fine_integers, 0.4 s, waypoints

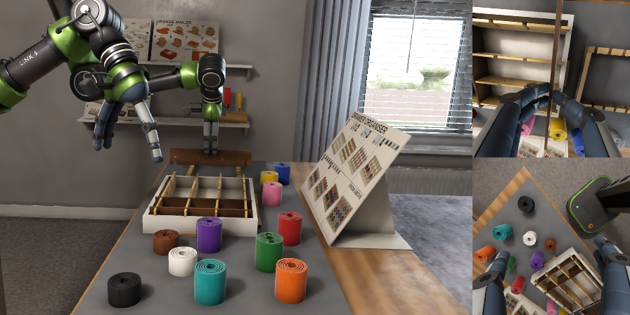R 416 -246 243, 0 0 -100, -82 58 0, 126, tips 0 -75 146, 12 74 147, -12 74 147. L 546 201 144, 0 -8 -100, 0 100 -8, 0, tips 0 8 145, 12 -9 146, -12 -8 146. Base. Camera 607 -985 415, 1 97 -24, 100 0 4
41623,-24621,24311,14478,-27880,25,12610,0,-7487,14558,1152,7368,14672,-1151,7368,14672,54584,20088,14377,-25,-31360,1182,0,0,765,14461,1151,-850,14610,-1151,-835,14638,0,0,0

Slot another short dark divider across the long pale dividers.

41629,-24669,24295,14481,-27881,18,12610,0,-7483,14560,1151,7360,14675,-1152,7360,14675,54126,6125,12127,-15,-31196,1665,0,0,-1160,13388,1152,818,13832,-1152,865,13738,10,3,2
